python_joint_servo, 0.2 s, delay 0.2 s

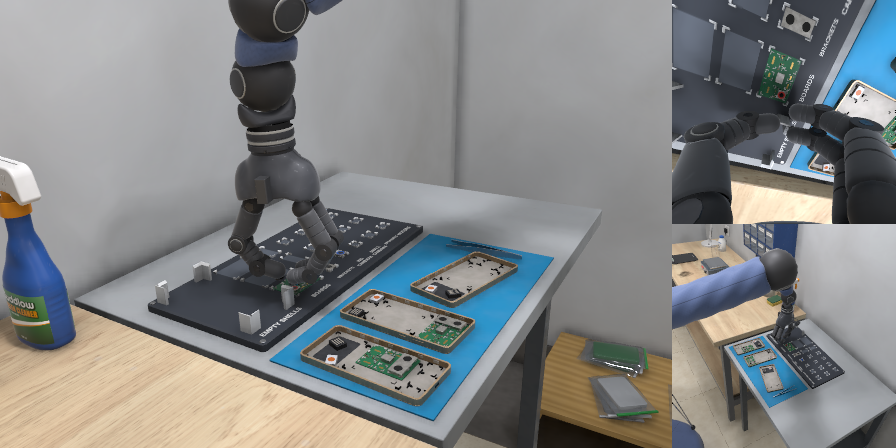R joints 111 8 -128 91 -57 23 -36, 797 24 44, -5 -2 -100, -89 -45 5, 8, tips 0 -16 159, 15 15 161, -15 14 160. Torso joints 689. Base. Camera 231 508 407, 65 -67 -36, -73 -69 -4
arm.servo_j([1.937, 0.148, -2.231, 1.581, -0.998, 0.394, -0.627])
arm.gripper.move(0.008)
arm.move_thumb(0.000, -0.016, 0.159)
arm.move_index(0.015, 0.015, 0.161)
arm.move_middle(-0.015, 0.014, 0.160)
torso.move(0.689)
base.move(0.000, 0.000, 0.000)

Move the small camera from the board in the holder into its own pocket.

arm.servo_j([1.933, 0.143, -2.237, 1.579, -0.989, 0.392, -0.661])
arm.move_middle(-0.015, 0.015, 0.159)
base.move(0.000, 0.000, 0.001)
